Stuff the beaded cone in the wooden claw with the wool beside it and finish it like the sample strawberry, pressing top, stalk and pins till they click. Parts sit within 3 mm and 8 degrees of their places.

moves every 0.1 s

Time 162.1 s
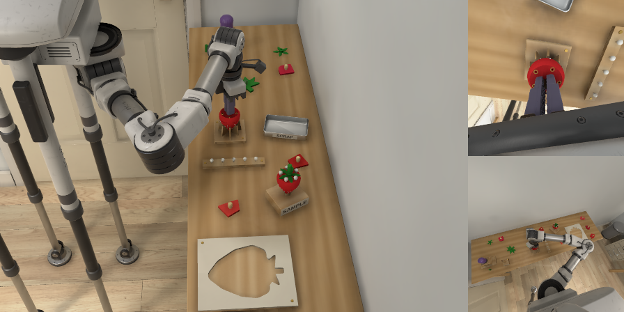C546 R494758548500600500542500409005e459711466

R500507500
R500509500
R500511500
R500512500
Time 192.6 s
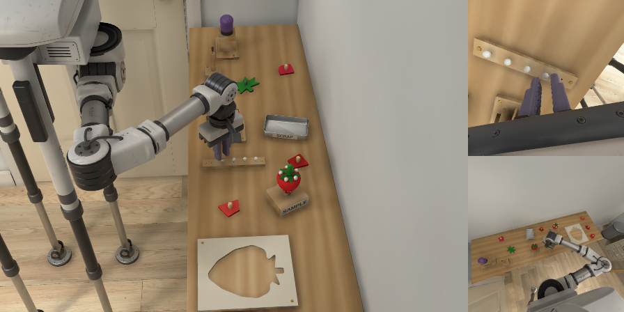C546 R489771518500600500422500437016e425711455

R499508501
R500508500
hold
R500503500
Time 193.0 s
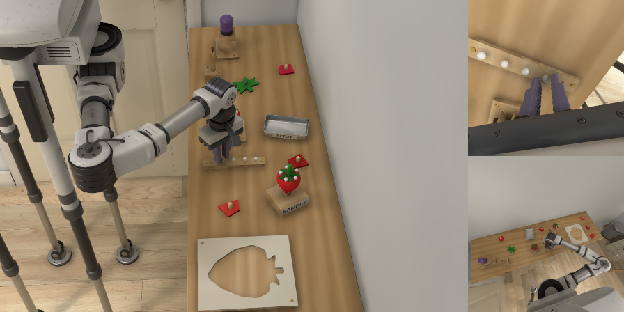C546 R489774518500600500422500437016e425713455

hold
R500501500500500500484
hold
hold
hold
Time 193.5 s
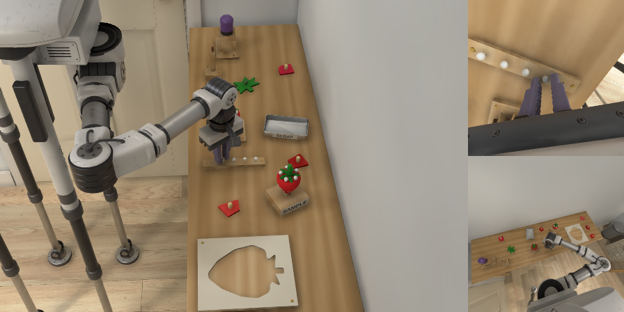C546 R489774518500600500422500437016e425713455

hold
hold
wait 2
R500493500
R500484501
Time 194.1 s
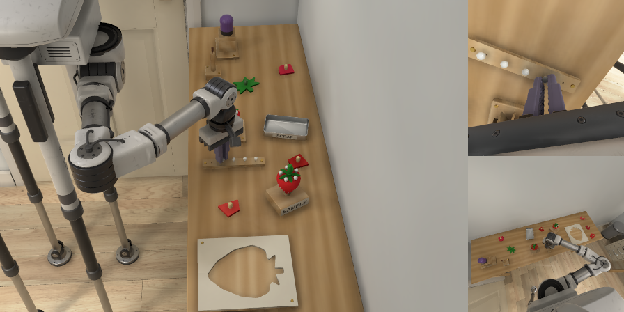C546 R489773518500600500422500437008e425712455

R500473510
R501465520
R502459530
R502455534
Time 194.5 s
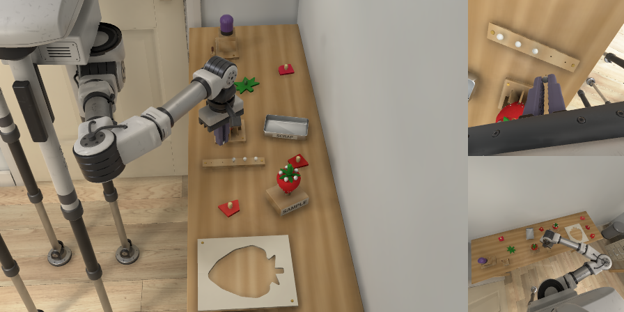C546 R489760525500600500422500437008e431705456

R501455538
R501457540
R501463545
R502474547e537471525
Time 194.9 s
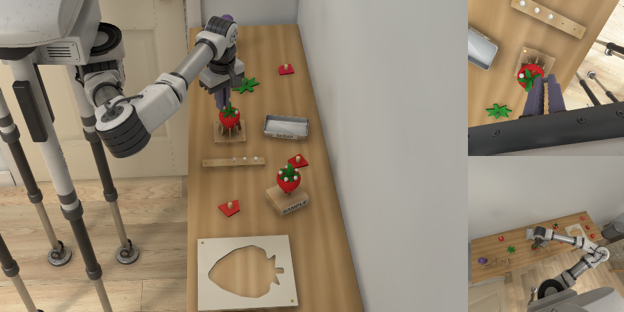C546 R490743541500600500422500437008e444693463

R501500540
R501525528
R500533515
R500527506
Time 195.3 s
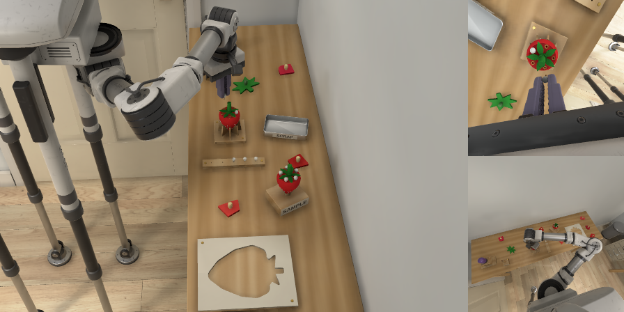C546 R490748553500600500422500437008e456690470

R500514501500500500500
R500505500
hold
hold
R501504499
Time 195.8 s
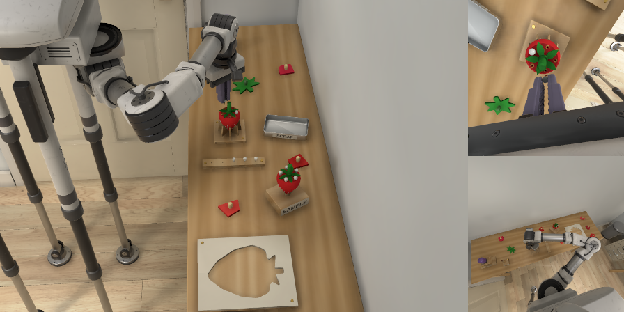C546 R490752554500600500422500437008e456691470

R501508499
R501510500
R500508500
R500508500
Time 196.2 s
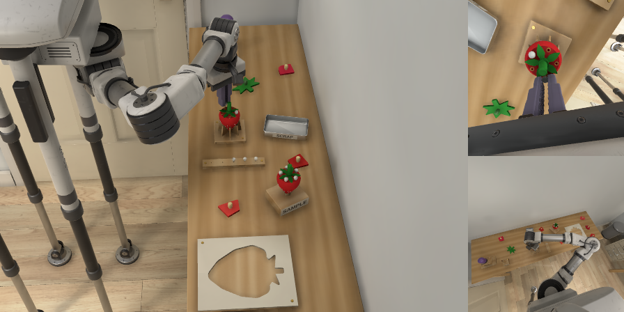C546 R491755553500600500422500437008e457693470

R500507500
R500507500
R500507500
R500508500
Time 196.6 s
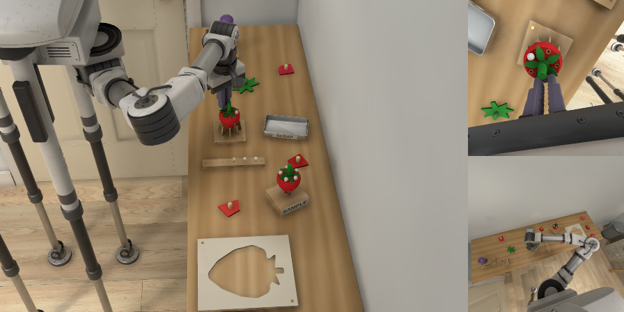C546 R490757553500600500422500437008e457693470

R500509500
hold
hold
R500503500
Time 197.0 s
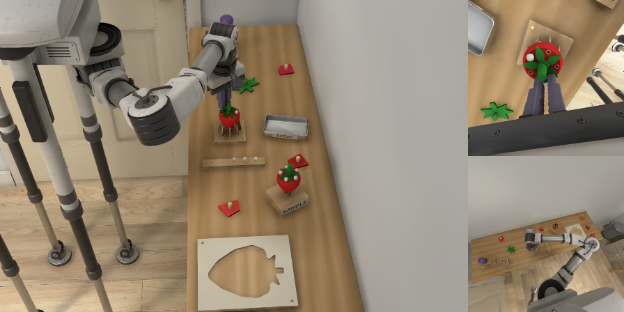C546 R490758554500600500422500437008e458694470

R500500500500500500510
R500499500500500500508
hold
hold
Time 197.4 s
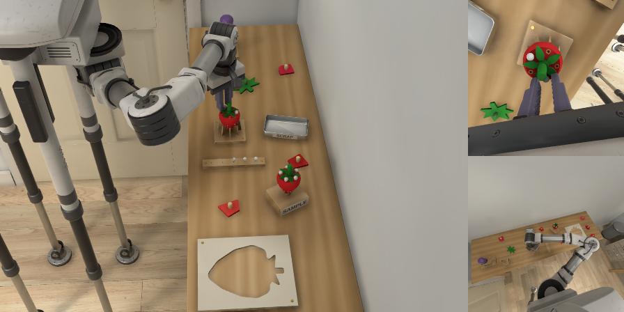C546 R490758554500600500422500437016e457694470

R500499500
R500493500
R501484499500501500500
R501470497500506500500
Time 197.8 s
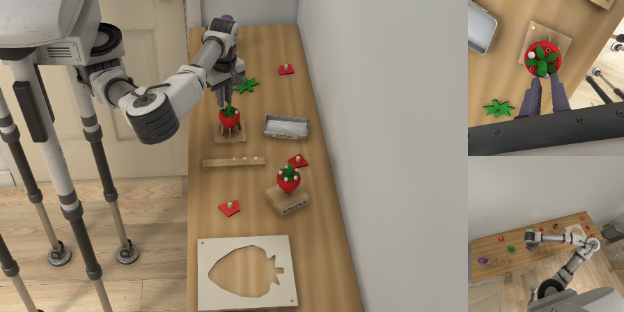C546 R491754553500600500422500438016e457693470

R502461493500511500500
R504465478500514500500
R507479461500515501500
R509503451500516501500
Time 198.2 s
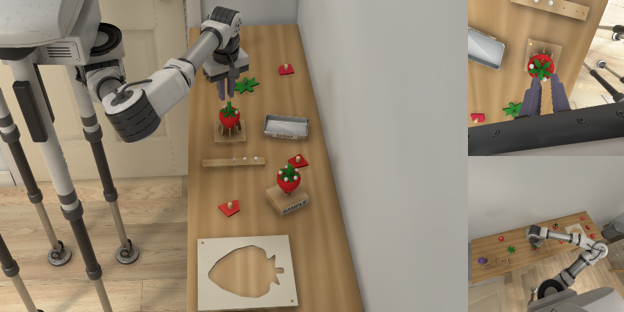C546 R492742543500600500411500454016e448688467

R509524451500515500500
R509539455500515500500
R508544458499515500500
R507545462499515500500
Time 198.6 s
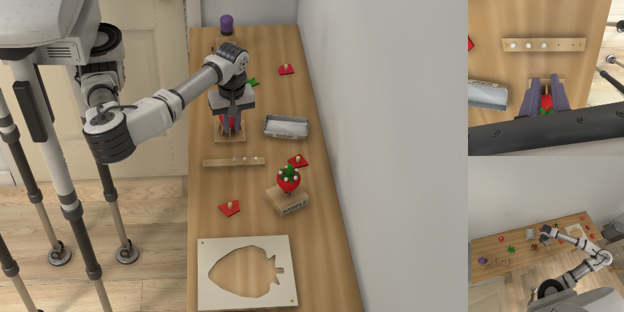C546 R496757525500600500403500474016e436696460

R505543467499515500500
R504535477500515500500
R502525486499514500500
R501513494499509499500
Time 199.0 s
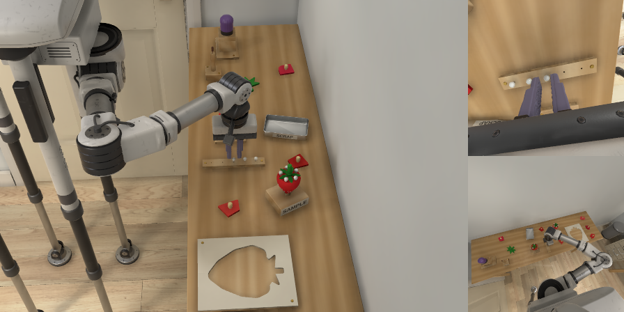C546 R498770517499600500400499494016e431703457

R500505498
hold
hold
R500502501
R499505501
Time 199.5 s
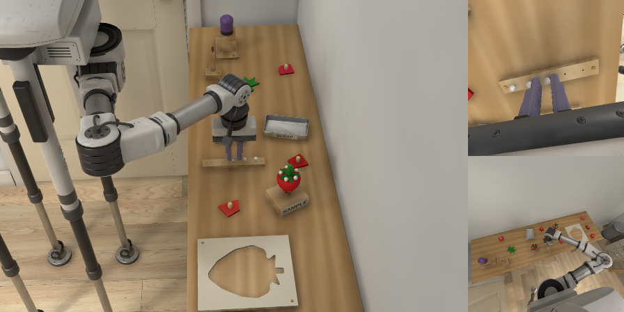C546 R498771516500600500400500495016e430703457

R499507501
R499508501
R500506500
R500504500
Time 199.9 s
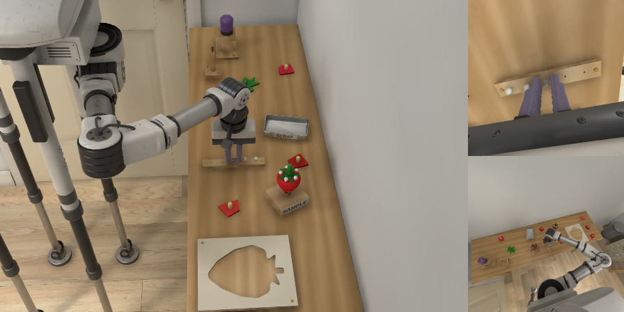C546 R497774517500600500400500495016e431704457

hold
hold
R500499500500500500484
hold
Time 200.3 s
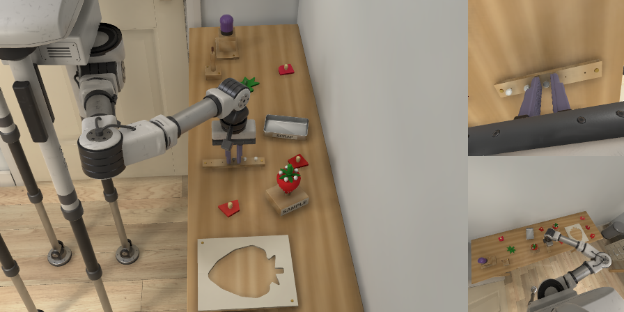C546 R497774517500600500400500495013e431704457

R500500500
hold
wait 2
R500493500
R500485502
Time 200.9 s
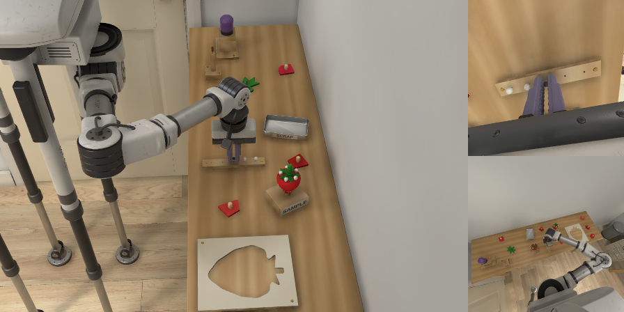C546 R497772517500600500400500495008e431704457

R500474509
R498468519
R497464531
R496465540
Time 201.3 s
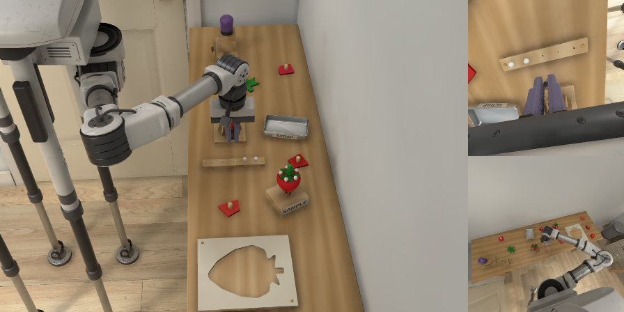C546 R496759526500600499400500495008e434697459

R496469544
R496476542501500501500
R496487533
R497497523
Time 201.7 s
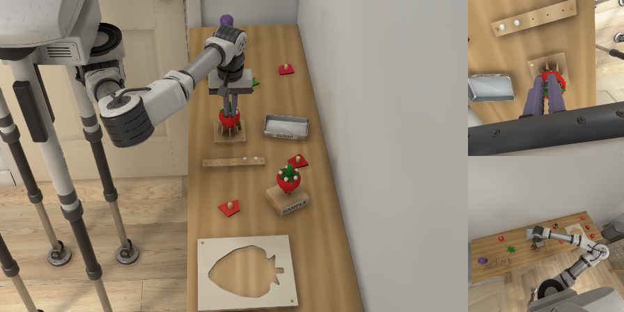C546 R495751541500600500400500495008e445690465

R498502512
R500501504e502496503
hold
hold
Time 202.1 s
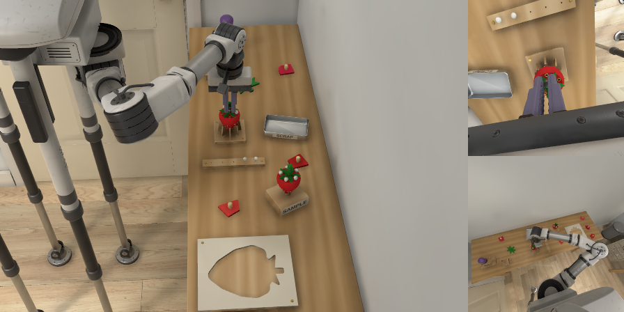C546 R494752542500600500400500495008e447689466

hold
R500504500
R500508500
R500510500
R500509500
